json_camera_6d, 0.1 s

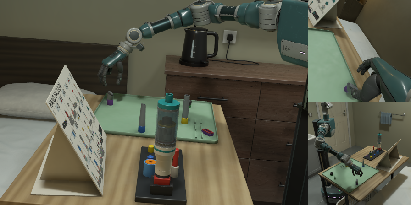R -186 -88 1874, -8 95 31, -86 10 -51, 48, tips 15 15 124, 24 78 125, 6 79 125, -10 41 65, -21 39 59. Base. Camera 615, 7 -95 -31
{"arm": {"position": [-0.186, -0.088, 1.874], "rotation": [0.512, 0.301, -0.804, -0.855, 0.096, -0.509], "gripper": 0.048, "thumb": [0.015, 0.015, 0.124], "index": [0.024, 0.078, 0.125], "middle": [0.006, 0.079, 0.125], "ring": [-0.010, 0.041, 0.065], "little": [-0.021, 0.039, 0.059]}, "base": [0.000, 0.000, 0.000]}

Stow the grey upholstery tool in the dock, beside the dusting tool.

{"arm": {"position": [-0.194, -0.078, 1.894], "rotation": [0.506, 0.306, -0.806, -0.859, 0.096, -0.503], "gripper": 0.048, "thumb": [0.015, 0.015, 0.124], "index": [0.023, 0.078, 0.125], "middle": [0.006, 0.079, 0.125], "ring": [-0.010, 0.041, 0.065], "little": [-0.021, 0.039, 0.059]}, "base": [0.000, 0.000, 0.000]}
